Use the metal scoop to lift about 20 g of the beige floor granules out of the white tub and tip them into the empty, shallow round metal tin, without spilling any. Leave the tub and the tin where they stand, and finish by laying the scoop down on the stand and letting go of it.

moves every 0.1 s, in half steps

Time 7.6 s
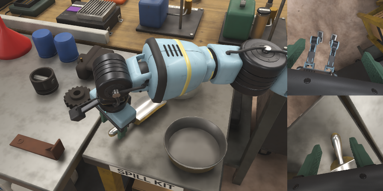C545 R475632349489598518431479569055e557586352 L579578247500600500457500590110e630547194

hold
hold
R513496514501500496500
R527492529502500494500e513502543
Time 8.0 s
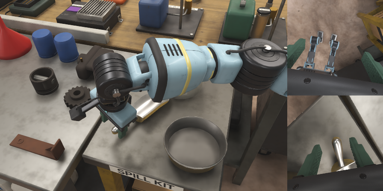C545 R476632350490598519431480569055e557586354 L579578247500600500457500590110e630547194

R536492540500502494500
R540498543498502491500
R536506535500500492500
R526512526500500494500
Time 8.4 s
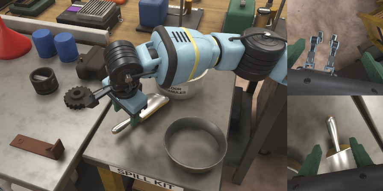C545 R484631359495598519430483570055e561586365 L579578248500600500457500590110e630547194

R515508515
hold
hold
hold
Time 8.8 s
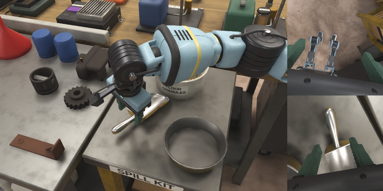C545 R486632361497598518430485570055e562587368 L579578248500600500457500590110e630547194

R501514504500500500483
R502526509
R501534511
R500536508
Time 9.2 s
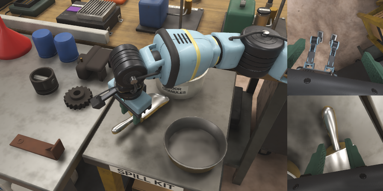C545 R486637362497598518430484570038e563588369 L579578248500600500457500590110e630547194

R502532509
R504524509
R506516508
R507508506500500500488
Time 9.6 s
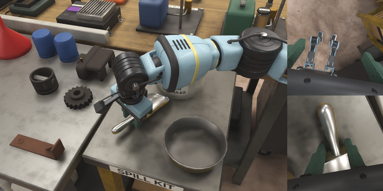C545 R487643364497598518430485570038e564590371 L579578248500600500457500590110e630547194

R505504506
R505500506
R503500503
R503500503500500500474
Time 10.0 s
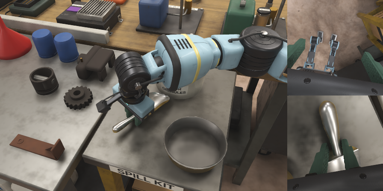C545 R488643365497598518430484570026e565591373 L579578248500600500457500590110e630547194

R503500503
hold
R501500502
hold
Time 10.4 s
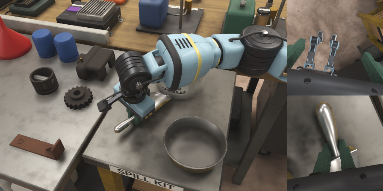C545 R488643365497598518430484570017e565591374 L579578247500600500457500590110e630547194

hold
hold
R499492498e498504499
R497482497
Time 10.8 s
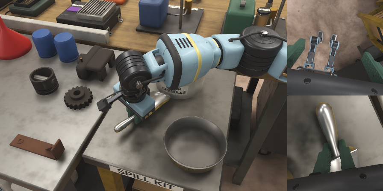C545 R488642365497598518430485570017e565591374 L579578248500600500457500590110e630547194

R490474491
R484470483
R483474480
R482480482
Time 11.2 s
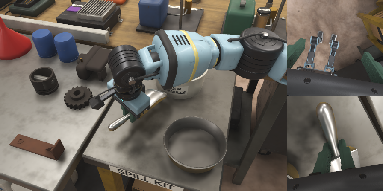C545 R485637362497598518430485570017e562589368 L579578247500600500457500590110e630547194

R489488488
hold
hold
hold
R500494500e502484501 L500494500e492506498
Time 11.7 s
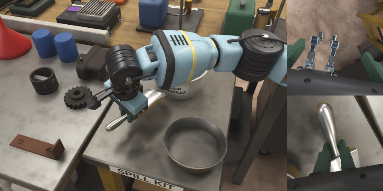C545 R484636361497598518430485570017e561588366 L579578248500600500457500590110e630547194

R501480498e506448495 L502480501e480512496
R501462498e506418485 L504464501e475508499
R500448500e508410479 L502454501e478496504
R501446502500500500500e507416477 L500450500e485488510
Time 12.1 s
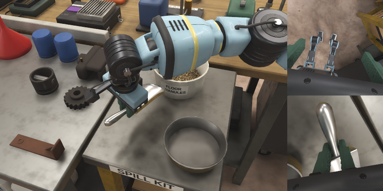C545 R484628361496598518430484570017e562573363 L580570248499600500457500590110e625548194

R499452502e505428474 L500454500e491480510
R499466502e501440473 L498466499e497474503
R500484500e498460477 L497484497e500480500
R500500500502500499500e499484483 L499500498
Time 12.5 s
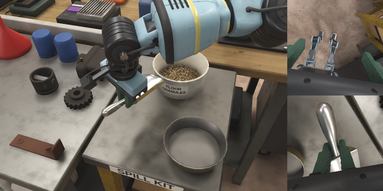C545 R484620361496598518430484570017e563560357 L579562248499600500457500590110e624543195

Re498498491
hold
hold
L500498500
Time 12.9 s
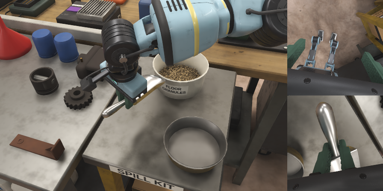C545 R484621361496598519430484570017e562560356 L579563248499600500457500590110e624543195

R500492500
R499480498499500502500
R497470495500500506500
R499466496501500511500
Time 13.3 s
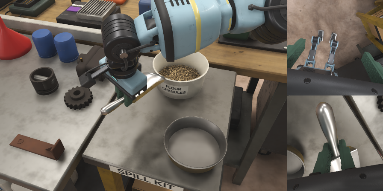C545 R483617361494598519431483570017e563557357 L579563248499600500457500590110e624543195

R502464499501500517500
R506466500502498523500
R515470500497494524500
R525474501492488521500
